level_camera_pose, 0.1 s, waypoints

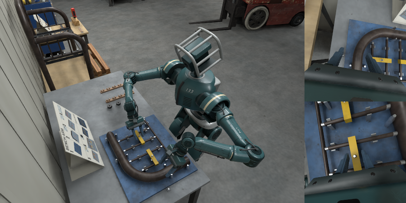R -97 1045 832, 25 87 -43, -87 0 -50, 38. L 52 949 551, -51 83 -21, -40 -1 92, 68. Base. Camera 1100, -1 67 75, 100 1 0
R476761458525587457413500450038 L513737388449583479460499592068 B500500500

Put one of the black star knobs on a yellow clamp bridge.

R476756458524587457413500451038 L513737388449583478460499591068 B500500499
